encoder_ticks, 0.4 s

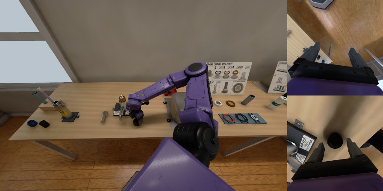R joints 124 66 33 126 66 73 124, 392 -287 49, 0 0 -100, -100 2 0, 72. L joints 164 -13 -28 90 49 -98 2, 476 343 400, 0 0 -100, 0 100 0, 94. Torso joints 708. Base. Head -46 45. Camera 106 -59 666, 48 -51 -71, -73 -69 0
3463,2804,2420,3476,2796,2880,3464,72,3910,1899,1724,3073,2607,934,2069,94,708,0,0,2048,1519,2565

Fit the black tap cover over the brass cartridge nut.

3391,2776,2424,3448,2779,2814,3506,72,3910,1899,1724,3074,2607,934,2069,94,708,0,0,2048,1519,2565
